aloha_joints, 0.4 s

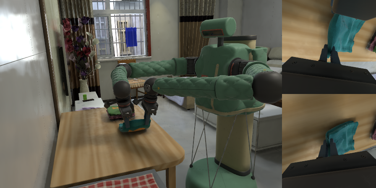R joints 91 18 -92 84 95 -102 -98, 806 32 66, -17 -20 -96, -24 -94 24, 8. L joints 95 42 -97 115 93 -70 57, 705 59 65, 6 -26 -96, -26 -94 24, 11. Torso joints 493. Camera 1297 999 493, -50 -83 -24, -85 53 -5
[1.655, 0.727, -1.688, 1.999, 1.617, -1.220, 1.002, 0.10, 1.590, 0.307, -1.610, 1.465, 1.666, -1.788, -1.715, 0.08, 0.493]

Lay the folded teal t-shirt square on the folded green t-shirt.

[1.714, 0.696, -1.669, 1.998, 1.653, -1.283, 1.033, 0.05, 1.631, 0.344, -1.585, 1.499, 1.704, -1.790, -1.718, 0.04, 0.493]
